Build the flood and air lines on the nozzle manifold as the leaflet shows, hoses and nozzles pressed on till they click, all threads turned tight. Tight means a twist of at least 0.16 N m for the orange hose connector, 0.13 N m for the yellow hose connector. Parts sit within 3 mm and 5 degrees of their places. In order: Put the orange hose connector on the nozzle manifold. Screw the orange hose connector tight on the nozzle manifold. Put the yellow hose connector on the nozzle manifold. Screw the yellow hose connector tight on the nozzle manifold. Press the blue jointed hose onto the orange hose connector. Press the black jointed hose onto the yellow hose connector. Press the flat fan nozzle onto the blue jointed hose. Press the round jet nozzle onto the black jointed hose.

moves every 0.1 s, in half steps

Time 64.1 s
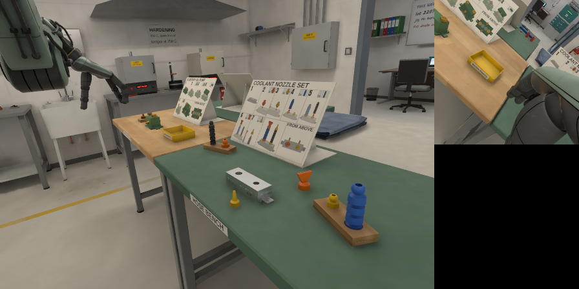C520 R394531469500600500576500565115t519487648i527625649m505626650r484626645e411498372

hold
Rm500498500
Ri497500500m500477498r500488501
Ri495500500m501448482r500451492
Ri493500499m502435455r502430465
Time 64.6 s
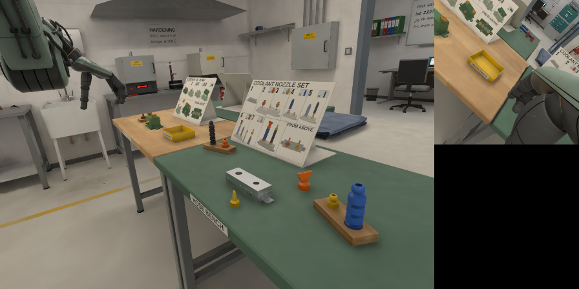C520 R394531469500600500576500565099t519487648i524624649m506586640r483593643e411498372

Rm502453449r503439438
Rm502479463r504471444
Rm501495486
Rm501498492
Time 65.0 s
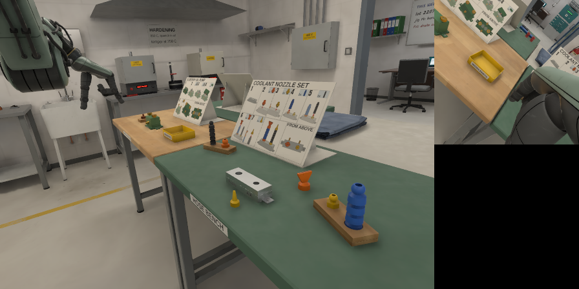C520 R394531469500600500576500565080t520487647i520621650m508553595r487548582e411498372

Ri500501500m500500494
R516504508500496500500t500503501i500497500r500500499
R544510519500492500500t500507501i500494500
R569516532500488500500t500510501i500491500
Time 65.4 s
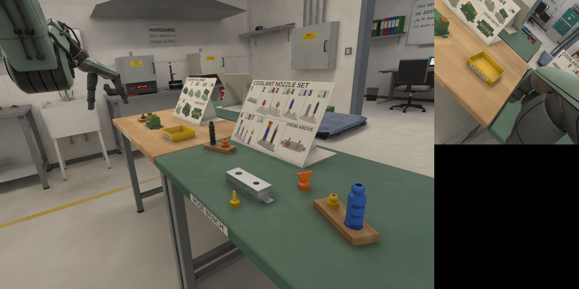C520 R400533472500600500573500568073t520492649i520616650m508553589r487548580e414499373

R585520540500484500500t500511500i500490500
R597522539500484500500t500510500i500490500
R599522533502482501500t500510500i500489500
R600522527502482501500t500511500i500489500
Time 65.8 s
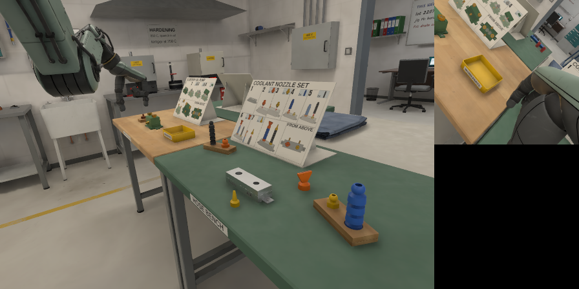C520 R421538480500600499563500578053t520505649i520602650m508553589r487548580e425502374

R603522522502482501500t500512500i500489500
R605524518502482501500t500511500i500489500
R604524515502484501500t500510500i500495500
R603524513500484500500t500509500i500495500
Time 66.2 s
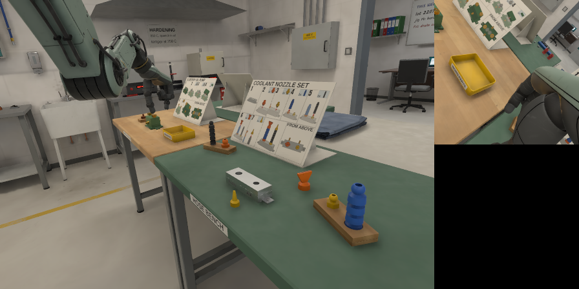C520 R444543485500600499552501585035t520518649i520592650m508553589r487548580e438505373

R606522510501482498500t500508499i500490498m500500499r500500499
R606522507503482499500t500499500i500498500m500500501r499500500
R605522505502482501500t500499500m500500501
R604524502502484501500t500500501i499504501m500500501r500500501
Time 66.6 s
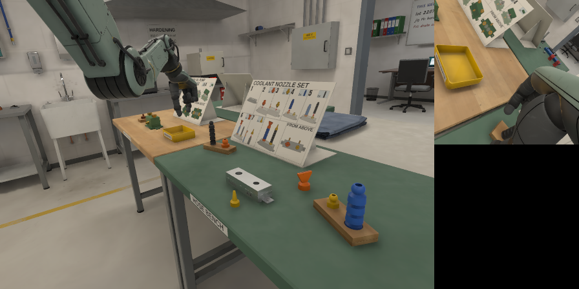C520 R468548486500600499540501592031t520521649i520589650m508553590r486548580e450505373

R606524498502484501500
R604522493501482498500t500502500
R603520486501482498500
R596520482502484501500
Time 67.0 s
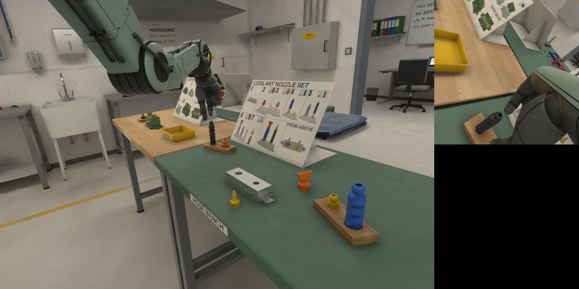C520 R491553484500600499527500596029t520523649i519589650m508553590r487548580e462504372

R584518479502486501500
R567514482500490500500
R546510487500494500500
R527504495500496500500
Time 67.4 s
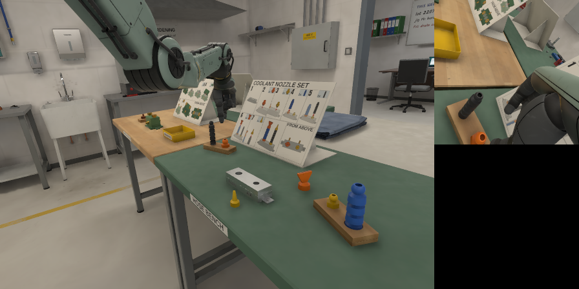C520 R504556481500600500519500598029t520523649i519589650m508553590r487548580e470503371

R510502498
hold
R498500499
hold
hold
